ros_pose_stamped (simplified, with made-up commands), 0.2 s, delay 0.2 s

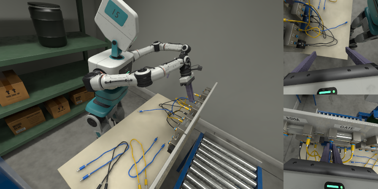R 629 15 276, 51 -16 -85, -28 -96 1, 12. L 483 282 251, -1 -41 -91, -100 2 0, 128. Base. Camera 502 -760 764, -22 78 -59, 92 36 14
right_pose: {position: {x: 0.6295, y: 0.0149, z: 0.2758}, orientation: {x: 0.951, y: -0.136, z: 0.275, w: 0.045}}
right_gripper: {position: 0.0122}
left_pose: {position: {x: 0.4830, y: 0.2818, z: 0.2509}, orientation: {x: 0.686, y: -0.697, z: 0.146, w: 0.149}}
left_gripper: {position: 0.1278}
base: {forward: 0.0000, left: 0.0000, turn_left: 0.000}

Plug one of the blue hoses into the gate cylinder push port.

right_pose: {position: {x: 0.6410, y: 0.0116, z: 0.2753}, orientation: {x: 0.949, y: -0.138, z: 0.280, w: 0.045}}
right_gripper: {position: 0.0002}
left_pose: {position: {x: 0.4834, y: 0.2817, z: 0.2506}, orientation: {x: 0.686, y: -0.697, z: 0.146, w: 0.149}}
left_gripper: {position: 0.1280}
base: {forward: -0.0002, left: 0.0000, turn_left: 0.000}
